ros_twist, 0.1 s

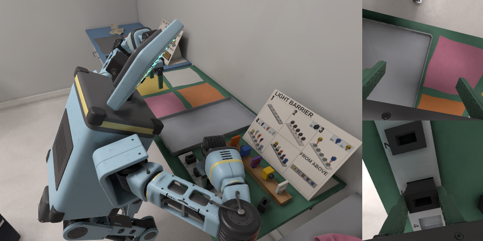R 366 -259 51, -1 -1 -100, 100 0 -1, 44. L 346 236 284, 1 0 -100, 1 100 0, 110. Base. Camera 4 -721 830, 35 70 -62, 89 -45 0

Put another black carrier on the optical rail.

right_twist: {linear: {x: 0.003, y: -0.001, z: -0.018}, angular: {x: 0.00, y: 0.00, z: 0.00}}
right_gripper: {position: 0.038}
left_twist: {linear: {x: 0.000, y: 0.000, z: 0.000}, angular: {x: 0.00, y: 0.00, z: 0.00}}
left_gripper: {position: 0.110}
cmd_vel: {linear: {x: 0.000, y: 0.000}, angular: {z: 0.00}}
